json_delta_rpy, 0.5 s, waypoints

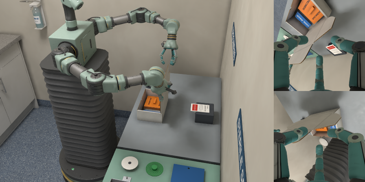R 610 -187 281, 3 58 -81, -76 -51 -39, 46, tips 0 -37 146, 24 14 145, -24 14 145. L 598 164 275, 0 -47 -88, 26 85 -46, 56, tips 0 36 146, 31 -18 146, -31 -17 146. Base. Camera 825 -1433 1191, -23 78 -58, 97 25 -4

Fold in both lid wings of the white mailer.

{"right": {"position": {"x": 6.0, "y": 11.2, "z": -7.0}, "rotation": {"roll": -5.4, "pitch": 1.6, "yaw": 0.1}, "grip": 0.39, "thumb": {"thumb_x": 0.0, "thumb_y": 1.0, "thumb_z": 1.0}, "index": {"index_x": 7.0, "index_y": 4.0, "index_z": 2.0}, "middle": {"middle_x": -7.0, "middle_y": 4.0, "middle_z": 2.0}}, "left": {"position": {"x": 20.6, "y": -10.9, "z": 0.0}, "rotation": {"roll": -1.6, "pitch": 2.5, "yaw": 4.0}, "grip": 0.40, "index": {"index_x": 0.1, "index_y": -0.2, "index_z": 0.0}, "middle": {"middle_x": -0.4, "middle_y": -0.1, "middle_z": 0.1}}, "base": {"forward": -0.1, "left": -0.1, "turn_left": 0.0}}
